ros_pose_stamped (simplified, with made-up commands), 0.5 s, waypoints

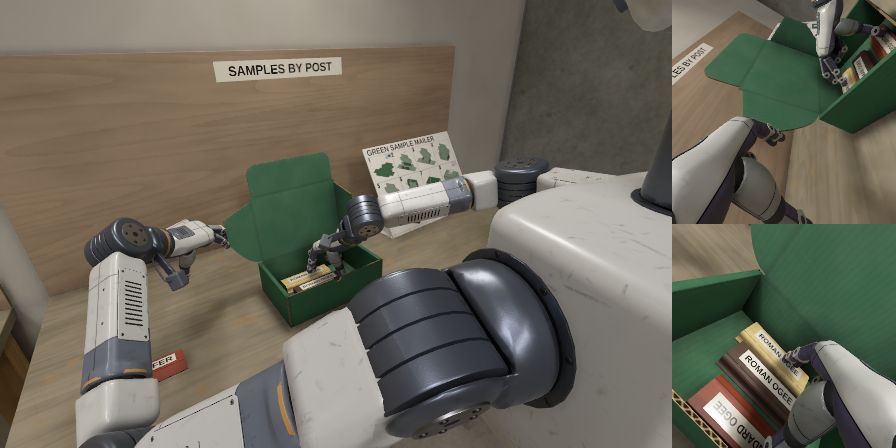R 586 168 29, 3 1 -100, 87 50 3, 96, tips 11 -15 122, 23 106 124, 5 109 124, -10 40 66, -21 39 60. L 593 439 136, 55 -3 -84, -51 79 -35, 96, tips 15 12 123, 21 -101 126, 5 -104 126, -10 -40 66, -21 -39 60. Base. Camera -99 332 508, 87 -25 -43, -29 -96 -5
right_pose: {position: {x: 0.5862, y: 0.1676, z: 0.0294}, orientation: {x: 0.501, y: 0.865, z: 0.014, w: 0.010}}
right_gripper: {position: 0.0960}
right_thumb: {thumb_x: 0.0114, thumb_y: -0.0147, thumb_z: 0.1218}
right_index: {index_x: 0.0234, index_y: 0.1060, index_z: 0.1242}
right_middle: {middle_x: 0.0046, middle_y: 0.1087, middle_z: 0.1240}
right_ring: {ring_x: -0.0098, ring_y: 0.0397, ring_z: 0.0662}
right_little: {little_x: -0.0213, little_y: 0.0386, little_z: 0.0596}
left_pose: {position: {x: 0.5929, y: 0.4394, z: 0.1356}, orientation: {x: -0.309, y: 0.907, z: -0.105, w: 0.265}}
left_gripper: {position: 0.0960}
left_thumb: {thumb_x: 0.0146, thumb_y: 0.0118, thumb_z: 0.1229}
left_index: {index_x: 0.0214, index_y: -0.1014, index_z: 0.1255}
left_middle: {middle_x: 0.0049, middle_y: -0.1041, middle_z: 0.1261}
left_ring: {ring_x: -0.0096, ring_y: -0.0401, ring_z: 0.0665}
left_little: {little_x: -0.0214, little_y: -0.0390, little_z: 0.0597}
base: {forward: 0.0000, left: 0.0000, turn_left: 0.000}

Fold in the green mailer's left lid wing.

right_pose: {position: {x: 0.5841, y: 0.1667, z: 0.0161}, orientation: {x: 0.499, y: 0.866, z: 0.010, w: 0.005}}
right_gripper: {position: 0.0918}
right_thumb: {thumb_x: 0.0181, thumb_y: -0.0100, thumb_z: 0.1241}
right_index: {index_x: 0.0233, index_y: 0.1067, index_z: 0.1235}
right_middle: {middle_x: 0.0078, middle_y: 0.1036, middle_z: 0.1260}
right_ring: {ring_x: -0.0097, ring_y: 0.0399, ring_z: 0.0660}
right_little: {little_x: -0.0211, little_y: 0.0386, little_z: 0.0594}
left_pose: {position: {x: 0.5481, y: 0.3810, z: 0.1462}, orientation: {x: -0.296, y: 0.931, z: -0.132, w: 0.166}}
left_thumb: {thumb_x: 0.0146, thumb_y: 0.0119, thumb_z: 0.1229}
left_index: {index_x: 0.0253, index_y: -0.1093, index_z: 0.1231}
left_middle: {middle_x: 0.0064, middle_y: -0.1070, middle_z: 0.1243}
left_ring: {ring_x: -0.0096, ring_y: -0.0401, ring_z: 0.0664}
left_little: {little_x: -0.0210, little_y: -0.0389, little_z: 0.0597}
base: {forward: 0.0002, left: -0.0002, turn_left: -0.001}
